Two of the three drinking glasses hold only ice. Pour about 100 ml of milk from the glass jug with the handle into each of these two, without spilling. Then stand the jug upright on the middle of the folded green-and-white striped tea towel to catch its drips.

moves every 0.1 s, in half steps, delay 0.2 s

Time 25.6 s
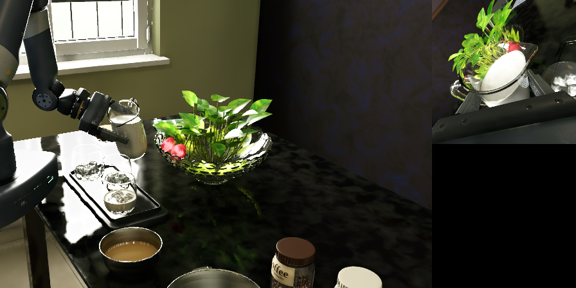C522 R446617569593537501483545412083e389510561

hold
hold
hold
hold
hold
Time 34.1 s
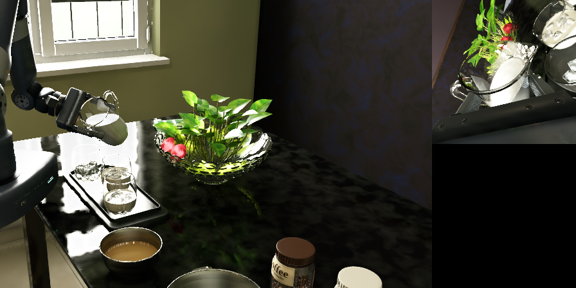C522 R427619585596529496475572436083e370518575

R500496496519500490500
R500492498517500493500
R500492498514500495500
R500492498510500495500
R500494498508500495500
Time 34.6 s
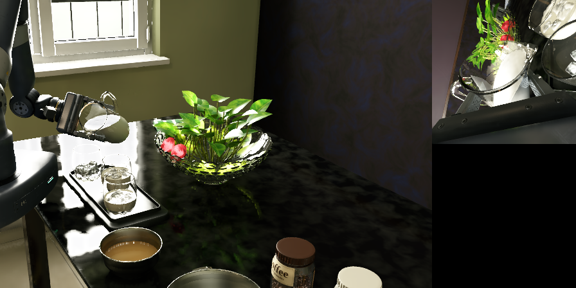C522 R427620585597524500480583447083e370521578

R498494496508500495500
R498494496506500496500
R500494498506500498500
R500496498506500498500
R500496496506500498500
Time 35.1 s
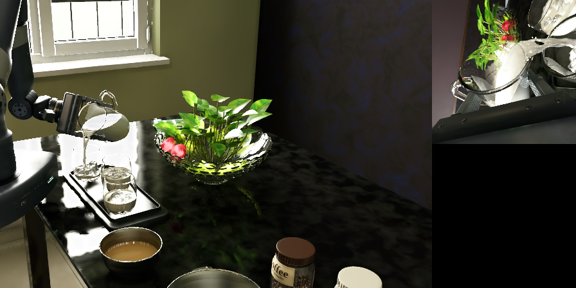C522 R427619585598521502482587454083e369522579

R500494498506500498500
R500494498506500498500
R500494498506500496500
R500494498506500496500
R498496498506500498500
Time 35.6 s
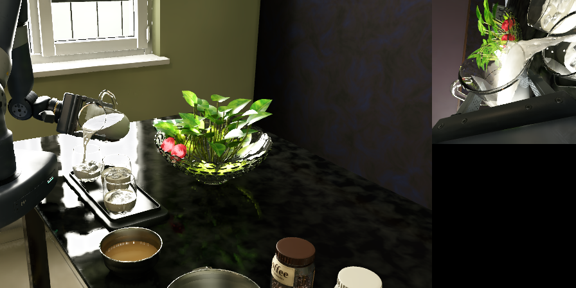C522 R427618584598520503483589457083e369522579

hold
R500496498
hold
hold
hold
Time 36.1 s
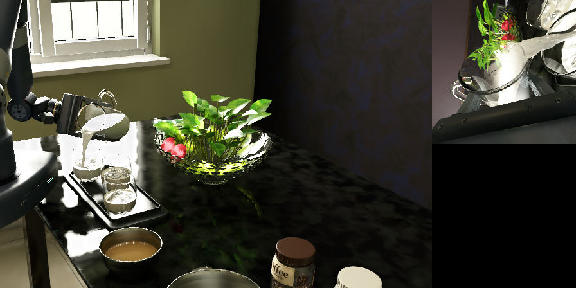C522 R427618584598518503485590460083e369523580

hold
R500498498498500500500
R500498498494500502500
R500500500490500503500
R500502502486500505500
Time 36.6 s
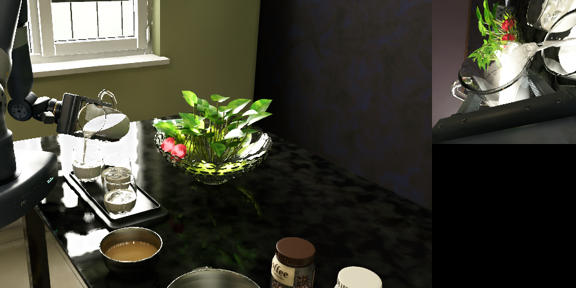C522 R427618584598519503484590458083e369523580

R500502500482500505500
R502502500484500505500
R500500500488500505500
R500500498492500503500
R500498498
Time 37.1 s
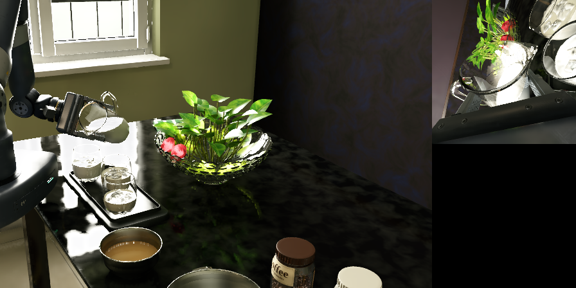C522 R427620585597524500479581446083e370521578

hold
hold
hold
hold
hold
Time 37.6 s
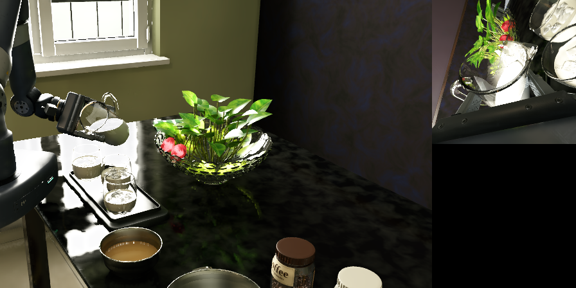C522 R427620585597526499478579442083e370521578

hold
R502496498
hold
hold
hold
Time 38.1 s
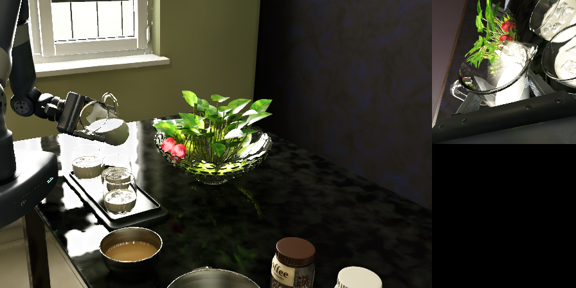C522 R427620585597526499478579442083e370521578

hold
hold
hold
hold
hold
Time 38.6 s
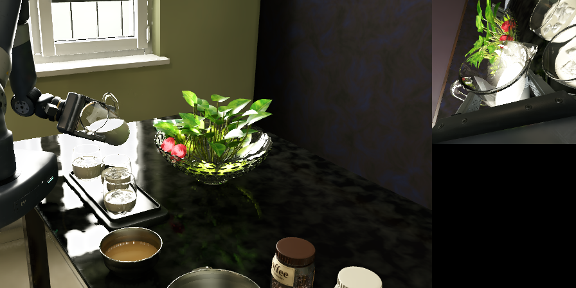C522 R427620585597526499478579442083e371521578

R504496506498498500500
R511496517496494500500
R519496537492488503500
R526496554488484505500
R534496569484480505500
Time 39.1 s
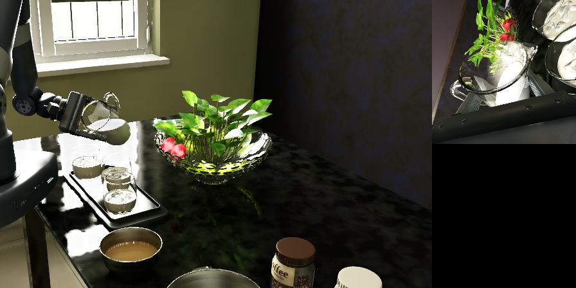C522 R429620587596526500479577440083e372521577

R539498581480474504500
R541498587478472504500
R541500589476472502500
R541498587476472500500
R543498587476472500500
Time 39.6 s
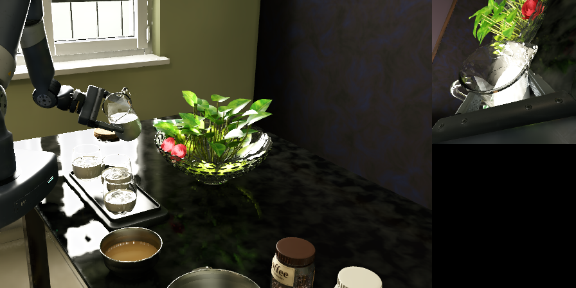C522 R438620607593533514489564424083e379520576

R543498589478472500500
R541498589478472498500
R541496589476470496500
R541496587476470496500
R541496587477470494500
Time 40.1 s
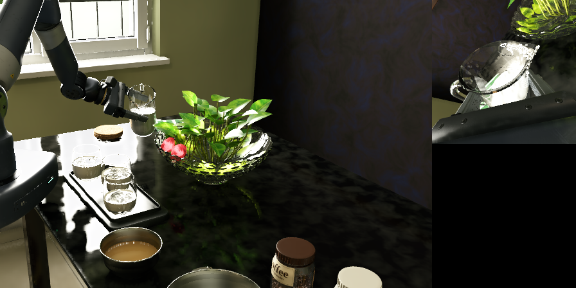C522 R450621631588538529511543411083e388524578

R541496587479472494500
R543496589479470492500
R543498589479470490500
R541498585481470490500
R539498579483470489500
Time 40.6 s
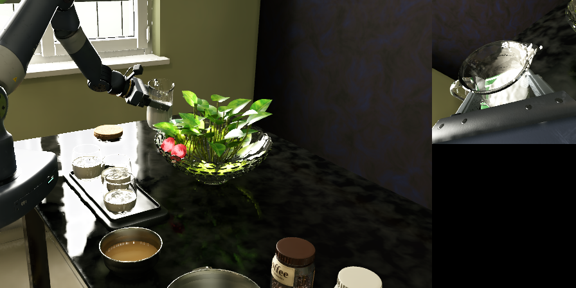C522 R461622655581541543537521410083e395531581

R531500566485476491500
R524504552489480493500
R515508539494484495500
R510512525496490494500
R503514514
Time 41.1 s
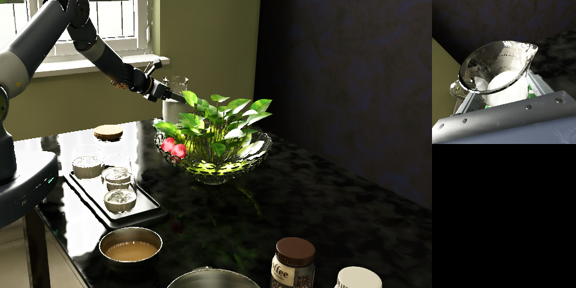C522 R471623675573542554559503419083e402542586

R500514506500498500500
R498510500500498500500
R498506496
R498506496
hold
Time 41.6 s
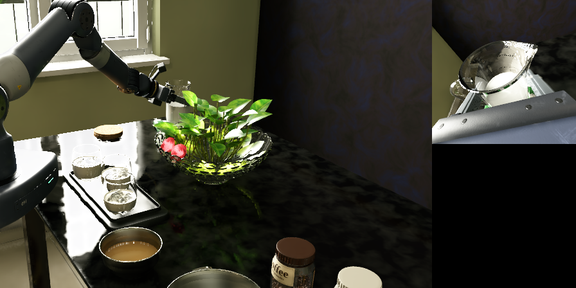C522 R473628679571542557563500422083e404547588

hold
hold
hold
hold
hold
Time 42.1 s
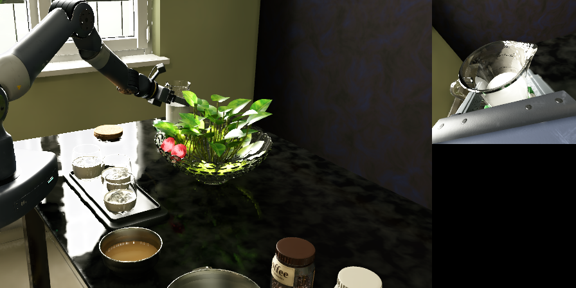C522 R473628679571541557563500422083e404548588

hold
hold
R500496498502500498500
hold
hold
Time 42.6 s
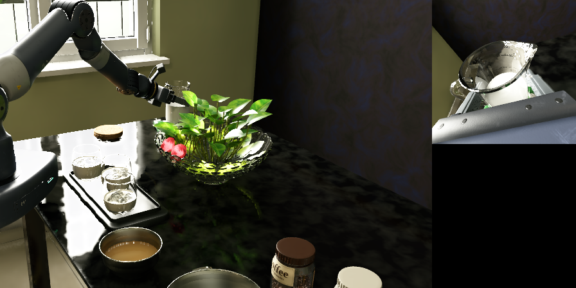C522 R473628679571541557563500422083e404548588

hold
R500500498500500502528
hold
R500500498500500500500
hold
